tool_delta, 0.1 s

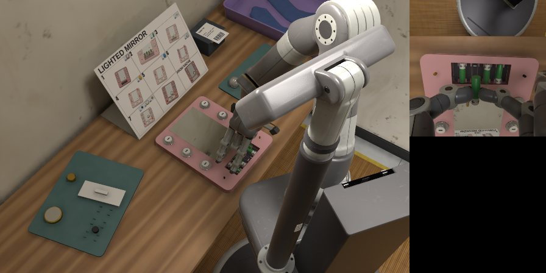R 127 1181 814, -3 100 -4, -62 -5 -78, 6, tips 0 -19 158, 30 106 171, 0 11 160, -30 100 173. Base. Camera 1270, 0 81 58, 100 0 0

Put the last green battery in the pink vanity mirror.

R504497510501500500494t500502498i500505496m500496498r500500500 B500500500
